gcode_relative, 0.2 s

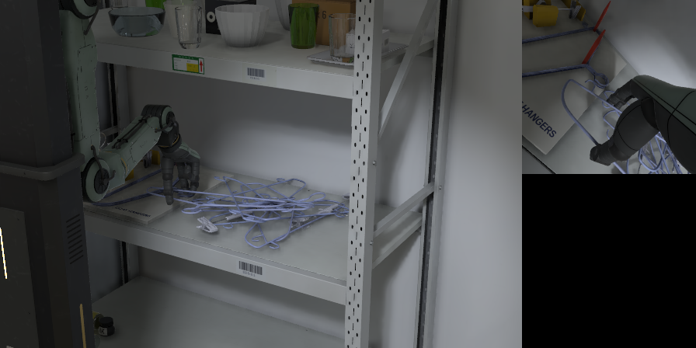R 517 29 71, -9 -7 -99, 99 5 -9, 90, tips 20 5 149, 30 113 153, 8 113 150, -13 52 68. Base. Camera -1274 -1101 901, 84 41 -35, 44 -90 -1

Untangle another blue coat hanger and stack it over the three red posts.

G91 G1 X3.3 Y20.6 Z4.5 A1.3 B0.4 C0.0 S75.1
